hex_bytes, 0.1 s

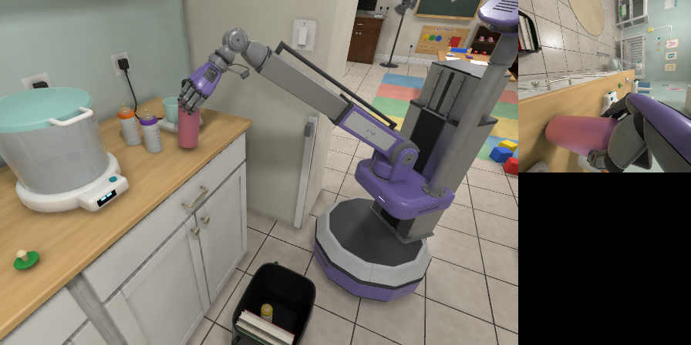R -202 350 828, -62 75 22, -18 14 -97, 55, tips 15 12 123, 22 81 123, 4 84 124, -13 81 119, -28 78 107. Camera 1374, 1 60 80, 100 -2 0

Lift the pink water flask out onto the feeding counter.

8088057F17F585880A90B800800800800800800800800800800800800800800800
